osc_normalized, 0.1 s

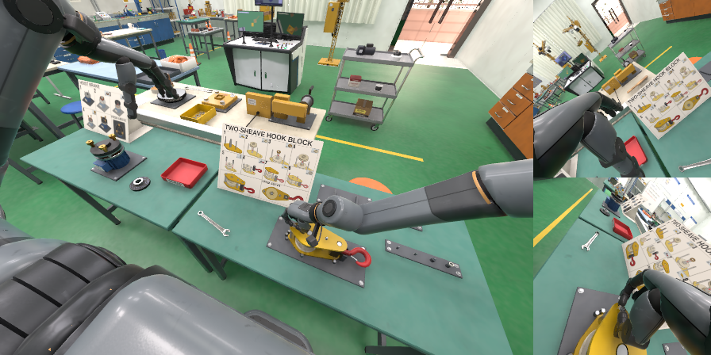R 435 61 870, -1 0 -100, 44 90 0, 1, tips 17 32 107, 25 56 109, 6 45 64, -13 42 57. L 405 451 1246, 0 0 -100, -100 0 0, 96, tips 17 13 122, 29 -106 123, 6 -107 125, -18 -107 121. Base. Camera 123 31 1436, 62 27 -73, 40 -92 0

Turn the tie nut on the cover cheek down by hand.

[-0.008, 0.003, 0.000, 0.001, 0.002, 0.041, 1.00, -0.011, -0.019, 0.006, 0.000, 0.019, 0.012, 0.000, 0.000, 0.000, 0.000, 0.000, 0.000, 0.000, 0.000, 0.000, 0.000, 0.000, 0.000, -1.00, 0.000, 0.000, 0.000, 0.000, 0.000, 0.000, 0.000, 0.000, 0.000, 0.000, 0.000, 0.000, 0.000, 0.000, 0.000]
